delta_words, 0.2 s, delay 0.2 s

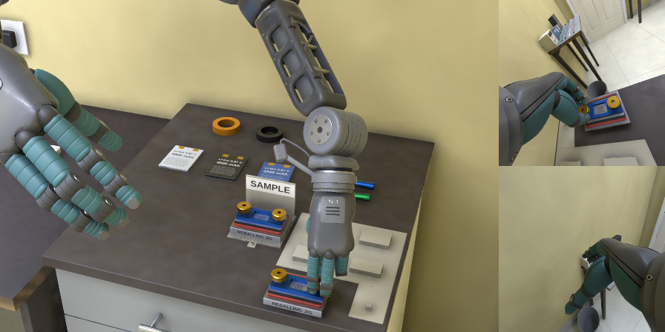R -112 304 485, 68 72 11, 25 -10 -96, 96, tips 15 -12 123, 21 106 124, 4 106 125, -13 107 122. L 101 700 799, 0 100 1, 8 -1 100, 16, tips 15 -30 125, 24 -61 125, 7 -62 125, -10 -43 56. Base. Camera 1547, 0 53 85, 100 1 0

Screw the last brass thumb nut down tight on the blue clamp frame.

R right 0 L down 1 cw 42 close 15t499485496i499506498m500506498r500500500 B500500500
